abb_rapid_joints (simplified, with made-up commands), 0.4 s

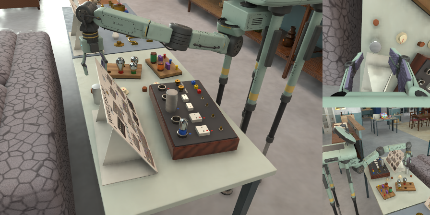R joints -26 108 89 54 76 101 52, 873 -23 174, 0 0 -100, -99 -15 0, 68. Torso joints 615. Base. Camera 960 1015 727, -29 -75 -60, -94 34 3
MoveAbsJ [-25.9,107.8,89.5,53.7,75.8,101.1,52.3], v10, fine, tool0;
g_MoveTo 67.9;
Set_torso [615.1];
Set_base [0.0,0.0,0.0];

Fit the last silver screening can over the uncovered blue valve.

MoveAbsJ [-28.9,102.8,91.5,60.9,78.2,94.8,49.1], v200, fine, tool0;
Set_base [0.0,0.2,0.0];
